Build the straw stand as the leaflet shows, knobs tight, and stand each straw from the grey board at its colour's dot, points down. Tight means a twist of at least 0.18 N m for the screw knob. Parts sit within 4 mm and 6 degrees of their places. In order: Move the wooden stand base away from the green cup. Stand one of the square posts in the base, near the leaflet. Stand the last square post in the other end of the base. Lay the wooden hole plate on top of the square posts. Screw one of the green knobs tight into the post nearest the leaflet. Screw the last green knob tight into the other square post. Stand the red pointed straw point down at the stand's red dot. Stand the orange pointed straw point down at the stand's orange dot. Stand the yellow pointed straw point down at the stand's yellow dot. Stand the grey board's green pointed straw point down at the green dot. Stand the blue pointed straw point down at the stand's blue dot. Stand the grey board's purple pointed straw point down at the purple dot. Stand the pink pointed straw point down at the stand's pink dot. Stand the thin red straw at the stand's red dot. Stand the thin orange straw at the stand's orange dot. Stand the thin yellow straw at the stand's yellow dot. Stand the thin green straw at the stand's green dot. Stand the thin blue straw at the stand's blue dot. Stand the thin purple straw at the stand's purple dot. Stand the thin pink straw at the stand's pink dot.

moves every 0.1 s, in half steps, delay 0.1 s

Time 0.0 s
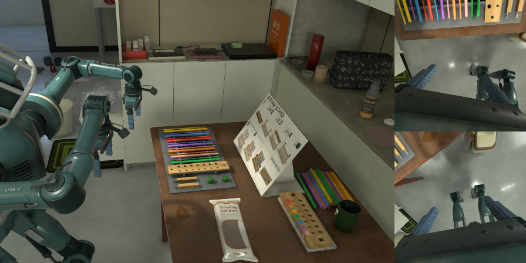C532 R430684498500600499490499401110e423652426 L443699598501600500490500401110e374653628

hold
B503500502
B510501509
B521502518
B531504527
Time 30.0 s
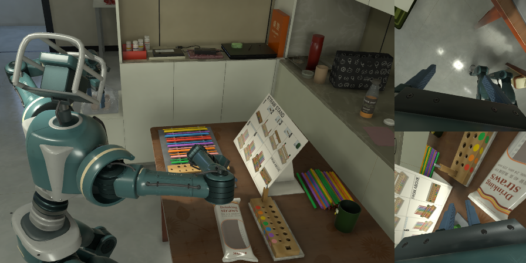C532 R543728532569571514450560438025e522668454 L392699639500600500566500425110e323653609

R449502519550552510500
R449502519550554510500
R447502520550554510500
R449502521550552510500
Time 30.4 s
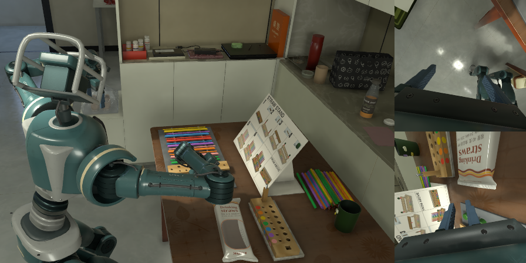C532 R532728536569572513431570481025e523673459 L392699639500600500566500425110e323653609

R447502520551552508500
R449502519551554508500e497522543
R449502519550554510500e496496553
R447502520550554510500e498472557
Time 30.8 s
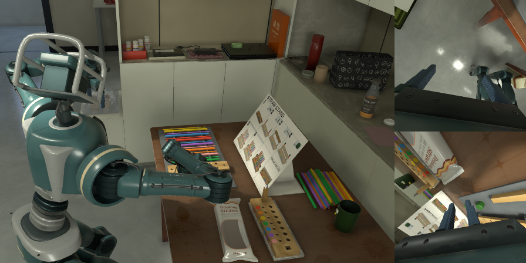C532 R521729540569571514430561536025e522679467 L392699639500600500566500425110e323653609

R447502520551554508500e495468560
R447502520550554510500e491468561
R449502519550552510500e485462565 Le499498499
R450502520549550508500e484464560
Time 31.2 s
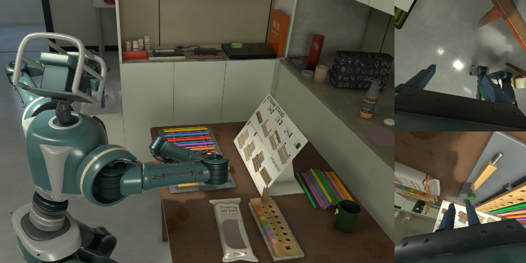C532 R509729544569571513450534580025e521673480 L392699639500600500566500425110e323653609

R454504518543546509500e479468559
R464514513536538508500e482484548
R474526509527528505500e488508532
R485532505514516505500e494524516
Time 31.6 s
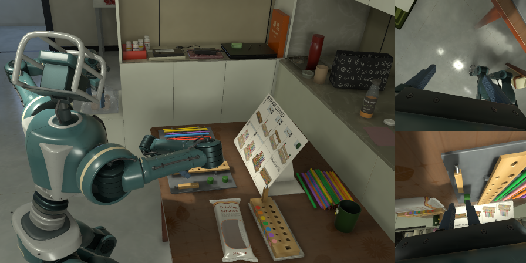C532 R500731548569571513477504597025e517666493 L392699639500600500566500425110e323652609

R495524503
R497512500
R499506499500500500500
hold
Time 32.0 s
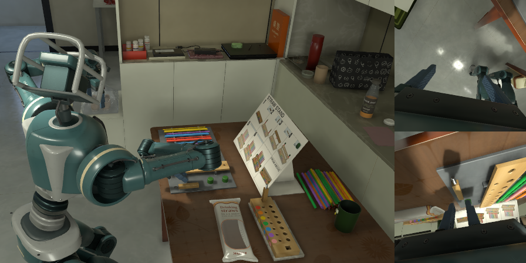C532 R499736548569572513482500598025e516670495 L392699639500600500566500425110e323653609

hold
hold
R500516500500500497500
R500532500501500496500
R500536500
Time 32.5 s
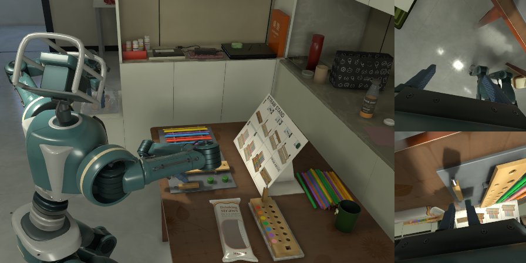C532 R499737548569571513482500598025e515671496 L392699639500600500566500425110e323653609

R500532500
R500528500
R500522500
R500512500
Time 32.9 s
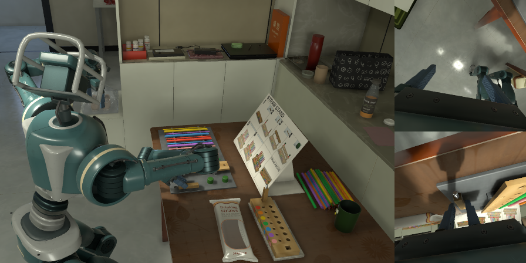C532 R499745548570570513482500598025e514677497 L392699639500600500566500425110e323653609

hold
hold
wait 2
R500500500500500500475
hold
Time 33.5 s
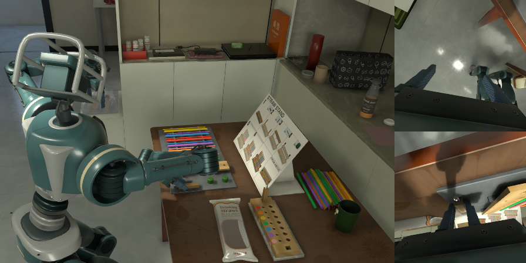C532 R499746548570570513482500598020e514677497 L392699639500600500566500425110e323653609

hold
hold
R501488499
R503470497499498499500
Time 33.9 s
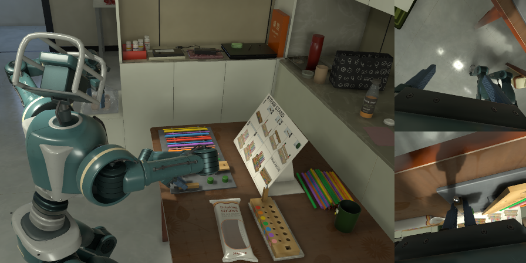C532 R499746548570570513482500598015e514677497 L392699639500600500566500425110e323653609

R513454488491490498500
R531444471477478496500
R548440455466466494500e522424436
R562442443454456491500e521416417
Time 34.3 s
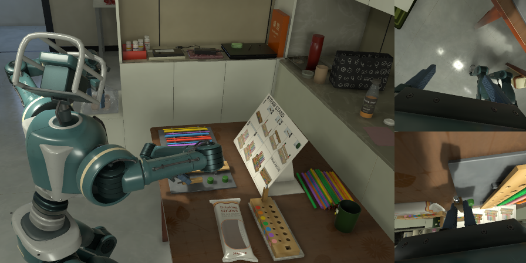C532 R505733542570570514466516593015e518665488 L392699639500600500566500425110e323653609

R567448437450450490500e514424403
R570454434449448492500e506434391
R570464434449448492500e500456382
R570474434448448489500e498496375
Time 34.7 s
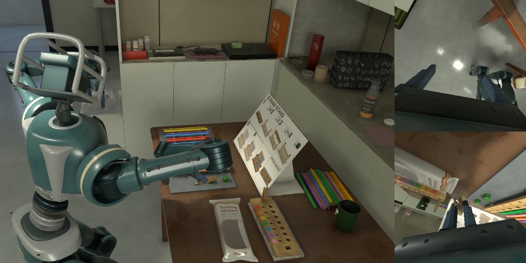C532 R521723528570570514438549561015e520651464 L392699639500600500566500425110e323653609

R571482432448448489500e495534367
R570492434447448490500e487546370
R573496433446448489500e476544382
R573500433447446488500e465542392
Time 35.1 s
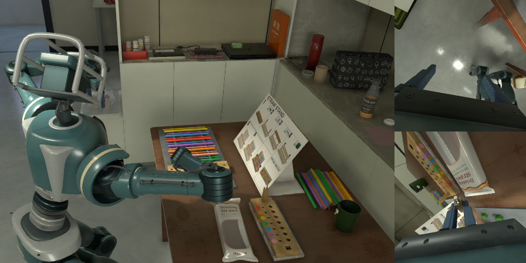C532 R536721513570570513428569510015e517659437 L392699639500600500566500425110e323653609

R571500432448446489500e457540400
R571500432447448490500e457536413
R570498434447448490500
R571500432447446490500
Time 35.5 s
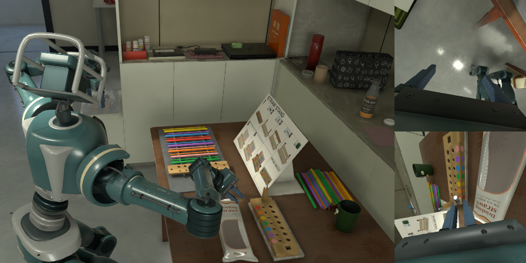C532 R550721501570570514438569462015e510665421 L392699639500600500566500425110e323653609

R571500432448446489500
R570500434448448489500
R570500434447448490500
R570498434447448490500
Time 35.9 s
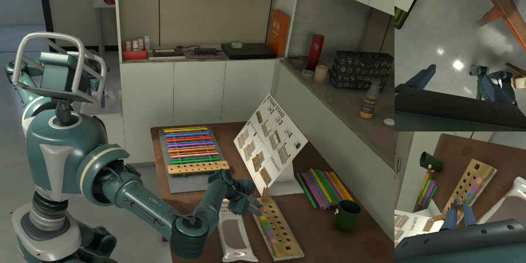C532 R566721486570570514467549419015e501670409 L392699639500600500566500425110e323653609

R567500434448448489500
R563500438453452490500
R556502446457458491500
R546506458466466494500
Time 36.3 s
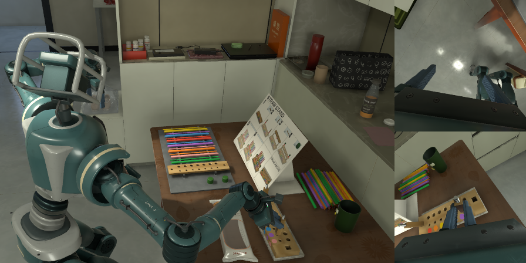C532 R582721471570570514508512401015e497672405 L392699639500600500566500425110e323653609

R532510470474476496500
R516516485486488498500
R504516496
R500510500499498499500
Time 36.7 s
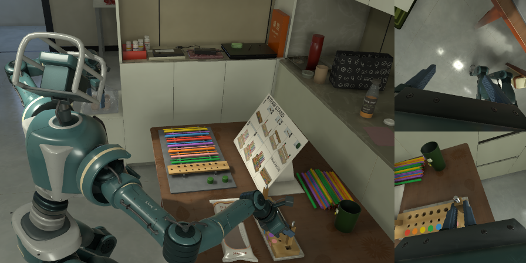C532 R587724467569571513519500402015e497672405 L392699639500600500566500425110e323653609

hold
hold
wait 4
R501502499
R503506497501500501500
